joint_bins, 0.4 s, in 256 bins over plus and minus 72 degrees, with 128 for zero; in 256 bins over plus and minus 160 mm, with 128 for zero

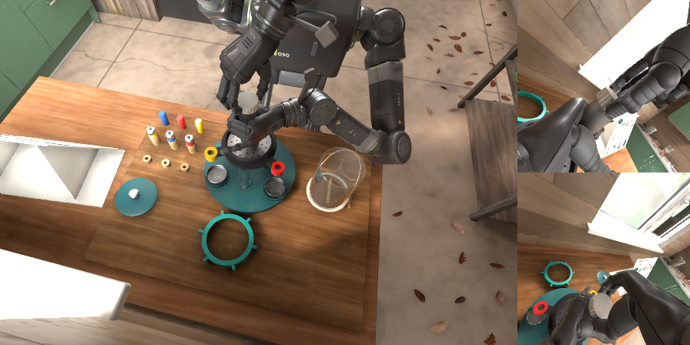R joints 156 14 -108 91 109 -104 109, 460 -71 322, 0 0 -100, 71 -71 0, 39, tips 15 20 124, 24 74 125, 7 74 125, -10 43 56, -22 41 51. L joints 66 19 -50 121 39 -43 113, 454 -132 257, -15 -99 -3, -99 15 -1, 42, tips 15 25 115, 20 -33 76, 6 -31 74, -8 -27 72, -29 -116 93. Torso joints 170. Base. Camera 828 25 755, -44 -8 -89, -21 98 1

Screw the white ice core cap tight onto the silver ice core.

126 136 133 136 122 137 111 110 127 109 132 129 137 130 128 137 130 128 128 128 128 128 128 128 128 128 128 128 128 128 117 128 128 128 128 128 128 128 128 128 128 128 128 128 128 128 128 128 128 128
